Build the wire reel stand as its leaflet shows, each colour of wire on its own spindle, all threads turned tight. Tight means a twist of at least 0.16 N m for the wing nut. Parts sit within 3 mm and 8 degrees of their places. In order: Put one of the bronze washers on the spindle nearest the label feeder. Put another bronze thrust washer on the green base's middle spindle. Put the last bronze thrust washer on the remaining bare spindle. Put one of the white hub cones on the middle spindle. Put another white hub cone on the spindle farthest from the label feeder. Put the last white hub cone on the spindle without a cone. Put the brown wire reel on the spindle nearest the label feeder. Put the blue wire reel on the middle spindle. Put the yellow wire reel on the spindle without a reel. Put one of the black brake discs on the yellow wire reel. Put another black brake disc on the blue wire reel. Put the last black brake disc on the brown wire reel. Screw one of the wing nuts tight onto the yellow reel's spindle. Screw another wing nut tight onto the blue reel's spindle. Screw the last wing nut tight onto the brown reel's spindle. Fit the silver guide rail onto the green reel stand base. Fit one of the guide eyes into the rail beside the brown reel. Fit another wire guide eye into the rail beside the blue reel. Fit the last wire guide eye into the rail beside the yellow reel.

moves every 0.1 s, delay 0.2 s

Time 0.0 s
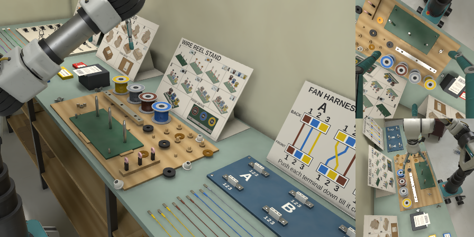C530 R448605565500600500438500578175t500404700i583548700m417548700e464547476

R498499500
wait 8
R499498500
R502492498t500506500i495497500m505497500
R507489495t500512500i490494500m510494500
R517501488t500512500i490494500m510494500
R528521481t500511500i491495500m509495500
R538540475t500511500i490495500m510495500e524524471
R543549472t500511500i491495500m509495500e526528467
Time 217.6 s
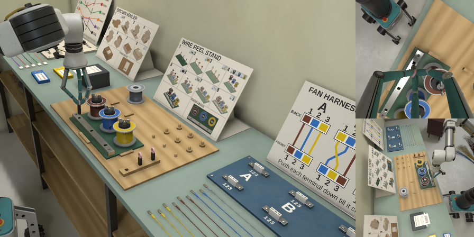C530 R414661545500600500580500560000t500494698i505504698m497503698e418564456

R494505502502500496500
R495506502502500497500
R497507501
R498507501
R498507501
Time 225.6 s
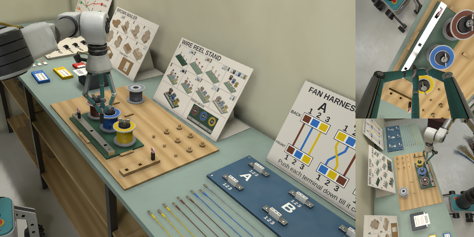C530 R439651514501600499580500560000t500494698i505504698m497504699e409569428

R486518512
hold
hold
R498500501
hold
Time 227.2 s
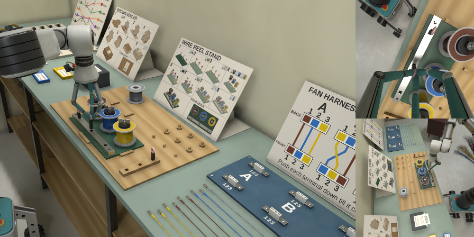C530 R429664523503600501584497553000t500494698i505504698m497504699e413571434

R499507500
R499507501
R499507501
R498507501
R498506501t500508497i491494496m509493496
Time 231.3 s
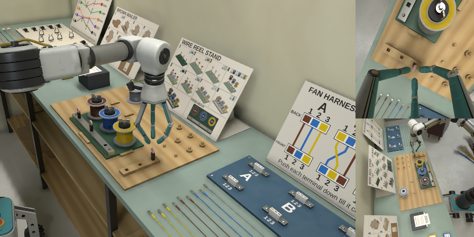C530 R487661487500600500580500559024t500482700i516509699m484509699e414579430

R499523500
R498521500
R498517501t500503500i498499500m502499500
R498510500t500505500i496498500m504498500
R498506501t500505500
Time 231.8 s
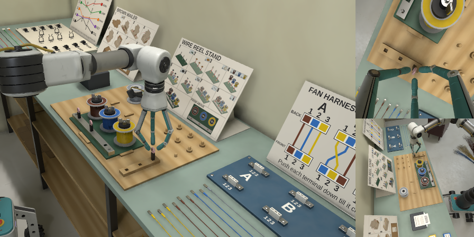C530 R487668487500600500580500560024t500482700i516509699m484509699e414582431

Rt500505500i496498500m504498500
Rt500505500i496498500m504498500
Rt500505500
Rt500505500i496498500m504498500
Rt500500499i501500500m504498500
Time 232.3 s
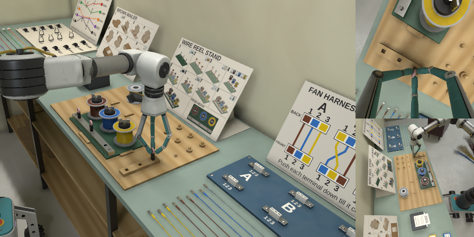C530 R487671487500600500580500560010t500490700i510506699m489506699e415583430

Rt500504498i495496498m505497498
Rt500511496i488492495m511493495
Rt500517494i480488491m516489492
R499497500t500517493
R499489500t500516494i483486491m515489492e501496503
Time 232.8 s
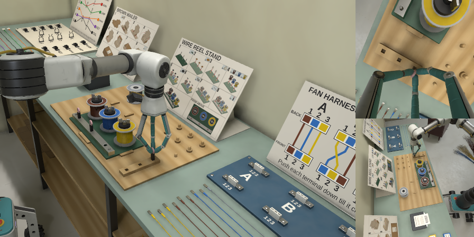C530 R487672487500600500580500560002t500492699i507505699m496504698e415583430

R496480501t500513495i487488493m512491494e499492501
R485472505t500510497i490489495m509492496e494488495
R471470510
R455476516
R443485520t500511496
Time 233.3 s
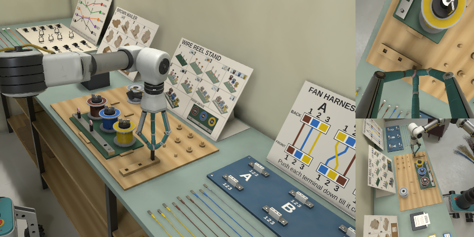C530 R486667487500600500580500560000t500494698i506505699m497504698e414581430

R436492523500500501500
R432495524e486498481
R433497524t500512496i489489494m509492495e488499484
R438497522t500514495i487487493m511491494e489498486
R449498518e492498490
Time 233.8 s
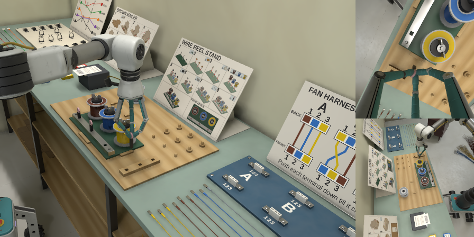C530 R466662494501600500580500560000t500493699i506505699m497504698e409579422

R462498513
R476498509
hold
hold
hold
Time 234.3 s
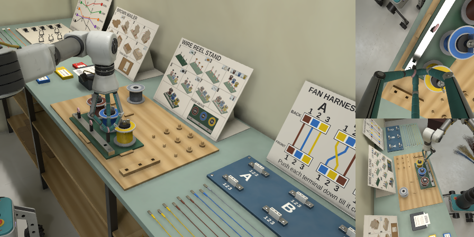C530 R447661500500600500580500560000t500494699i506505699m498504697e406577419

hold
R499499500
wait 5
R498500501500500499500
R497502502499500498500t500513495i487486493
R495503503499500497500
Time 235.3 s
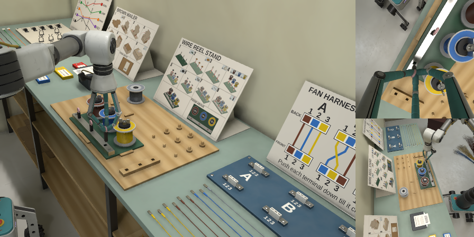C530 R446661500500600500580500560000t500494699i506505699m498504697e406577419

R494504504499500497500
R495505503t500514495i485491493
R496506502499500499500
R497507502
R498506502
